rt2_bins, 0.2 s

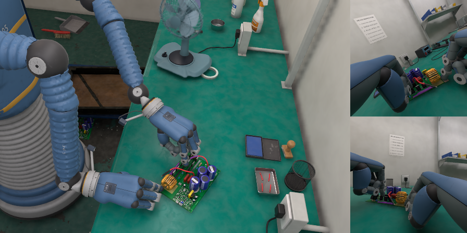R 797 -389 17, 70 32 -64, 71 -43 56, 0, tips 37 70 129, 32 77 198, 11 70 120, -19 64 107. L 883 -262 41, 38 -26 -89, -80 39 -46, 0, tips 37 -70 129, 31 -79 199, 11 -70 120, -19 -65 106. Camera 878 -925 1007, -5 67 -74, 99 12 5

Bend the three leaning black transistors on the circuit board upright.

0 128 128 128 128 128 128 255 128 128 128 128 129 129 128 128 128 128 128 128 128 128 128 128 128 128 255 128 128 128 128 129 128 128 128 128 128 128 128
